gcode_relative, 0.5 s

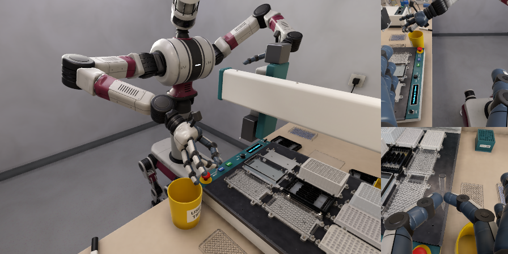R 654 -369 203, 87 16 -47, 21 -98 7, 0, tips 0 -12 144, 23 79 145, 0 6 147, -23 79 145. L 472 97 390, -10 -94 -33, -99 11 -3, 126, tips 0 76 145, 23 -74 147, 0 -74 147, -23 -74 147. Camera 965 -723 566, -67 57 -47, 65 76 -1

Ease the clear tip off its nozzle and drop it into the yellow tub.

T1 G91 G1 X-37.5 Y-70.2 Z-37.0 A-5.0 B5.1 C-2.7 S0.0
T1 M100 (thumb) 0.0 4.6 -2.4
T1 M100 (middle) 0.0 -5.9 -3.6
T1 M100 (ring) 0.0 -1.1 0.1
T2 G91 G1 X0.0 Y-0.1 Z0.0
